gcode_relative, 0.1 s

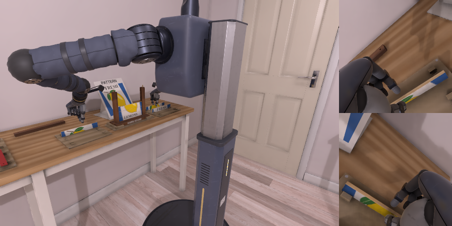R 552 -311 41, 0 0 -100, 100 -3 0, 6, tips 15 32 124, 15 62 126, 6 44 74, -10 40 66, -21 39 60. L 536 254 78, 0 0 -100, -100 5 0, 5, tips 15 -32 124, 16 -62 126, 7 -43 75, -9 -40 66, -21 -39 59. Base. Camera -405 652 435, 61 -72 -33, -76 -65 2

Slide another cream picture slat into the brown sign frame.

T1 G91 G1 X0.0 Y0.0 Z0.0 A0.0 B0.0 C0.0 S6.0
T2 G91 G1 X0.0 Y0.0 Z0.0 A0.0 B0.0 C0.0 S5.3
